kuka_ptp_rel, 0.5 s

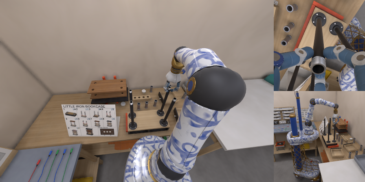R joints 25 10 8 97 -2 73 167, 452 -128 1157, 0 0 -100, -100 7 0, 20, tips 0 -19 145, 15 7 144, -16 10 145. Torso joints 582. Base. Head -6 46. Camera 20 143 1608, 70 -7 -72, -10 -100 0

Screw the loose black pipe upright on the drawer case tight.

PTP_REL {A1 2.60, A2 0.17, A3 3.08, A4 -0.07, A5 -0.71, A6 -0.03, A7 -43.84}
GRIP(35.2)
SET_thumb({thumb_x 0.0, thumb_y -5.8, thumb_z 1.7})
SET_index({index_x 5.8, index_y 4.0, index_z 1.6})
SET_middle({middle_x -7.5, middle_y 3.9, middle_z 1.3})
